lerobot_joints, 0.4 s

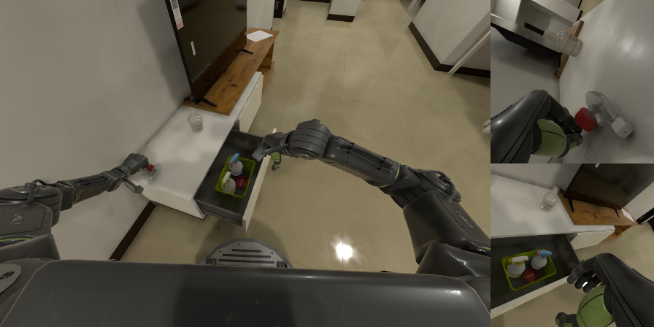R joints 55 36 -62 127 38 -90 55, 418 -69 690, -1 0 -100, 94 35 -1, 46, tips 15 16 125, 21 77 126, 4 77 125, -13 77 121, -27 80 109. L joints 49 53 -105 43 68 24 1, 544 530 436, 44 29 -85, -85 45 -29, 0, tips 15 -40 125, 21 -52 126, 4 -52 125, -13 -51 122, -28 -52 109. Torso joints 180. Base. Camera 93 4 1138, 57 2 -82, 4 -100 0
{"right_j1.pos": 54.5, "right_j2.pos": 35.7, "right_j3.pos": -62.2, "right_j4.pos": 127.3, "right_j5.pos": 38.3, "right_j6.pos": -90.3, "right_j7.pos": 54.7, "right_grip.pos": 48, "right_thumb_x.pos": 15.1, "right_thumb_y.pos": 16.2, "right_thumb_z.pos": 124.8, "right_index_x.pos": 21.5, "right_index_y.pos": 76.9, "right_index_z.pos": 125.8, "right_middle_x.pos": 3.6, "right_middle_y.pos": 77.4, "right_middle_z.pos": 125.5, "right_ring_x.pos": -12.8, "right_ring_y.pos": 77.5, "right_ring_z.pos": 121.4, "right_little_x.pos": -27.3, "right_little_y.pos": 79.6, "right_little_z.pos": 109.1, "left_j1.pos": 49.2, "left_j2.pos": 52.9, "left_j3.pos": -104.7, "left_j4.pos": 43.2, "left_j5.pos": 67.8, "left_j6.pos": 24.0, "left_j7.pos": 0.5, "left_grip.pos": 0, "left_thumb_x.pos": 15.1, "left_thumb_y.pos": -39.8, "left_thumb_z.pos": 125.0, "left_index_x.pos": 20.9, "left_index_y.pos": -52.2, "left_index_z.pos": 126.1, "left_middle_x.pos": 3.9, "left_middle_y.pos": -51.5, "left_middle_z.pos": 125.4, "left_ring_x.pos": -12.9, "left_ring_y.pos": -50.6, "left_ring_z.pos": 121.8, "left_little_x.pos": -27.5, "left_little_y.pos": -52.2, "left_little_z.pos": 109.2, "t1.pos": 180.4, "forward.pos": 0.0, "left.pos": 0.0, "turn_left.pos": 0.0}

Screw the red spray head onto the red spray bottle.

{"right_j1.pos": 54.5, "right_j2.pos": 35.7, "right_j3.pos": -62.2, "right_j4.pos": 127.4, "right_j5.pos": 38.3, "right_j6.pos": -90.3, "right_j7.pos": 54.7, "right_grip.pos": 48, "right_thumb_x.pos": 15.2, "right_thumb_y.pos": 16.5, "right_thumb_z.pos": 124.8, "right_index_x.pos": 21.4, "right_index_y.pos": 76.5, "right_index_z.pos": 125.8, "right_middle_x.pos": 3.6, "right_middle_y.pos": 77.0, "right_middle_z.pos": 125.4, "right_ring_x.pos": -12.7, "right_ring_y.pos": 77.1, "right_ring_z.pos": 121.4, "right_little_x.pos": -27.3, "right_little_y.pos": 79.3, "right_little_z.pos": 109.1, "left_j1.pos": 52.3, "left_j2.pos": 60.6, "left_j3.pos": -101.2, "left_j4.pos": 56.7, "left_j5.pos": 69.2, "left_j6.pos": 17.7, "left_j7.pos": -4.4, "left_grip.pos": 0, "left_thumb_x.pos": 17.2, "left_thumb_y.pos": -59.2, "left_thumb_z.pos": 116.8, "left_index_x.pos": 20.0, "left_index_y.pos": -41.0, "left_index_z.pos": 121.0, "left_middle_x.pos": 3.9, "left_middle_y.pos": -47.9, "left_middle_z.pos": 123.4, "left_ring_x.pos": -11.9, "left_ring_y.pos": -46.5, "left_ring_z.pos": 120.4, "left_little_x.pos": -27.5, "left_little_y.pos": -48.6, "left_little_z.pos": 109.1, "t1.pos": 180.5, "forward.pos": 0.1, "left.pos": -0.1, "turn_left.pos": 0.0}
